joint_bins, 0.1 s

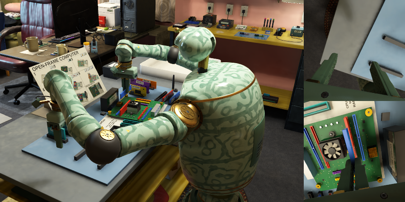R joints 108 25 -78 89 -134 131 98, 538 -111 961, -1 -1 -100, 99 15 -1, 5. L joints 134 76 -99 106 -128 135 -10, 442 421 1002, 0 0 -100, 17 -99 0, 63. Torso joints 196. Base. Camera -240 1085 1595, 42 -80 -44, -88 -47 2

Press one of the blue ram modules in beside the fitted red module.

122 125 127 126 126 121 129 0 128 128 128 128 128 128 128 147 128 128 128 128
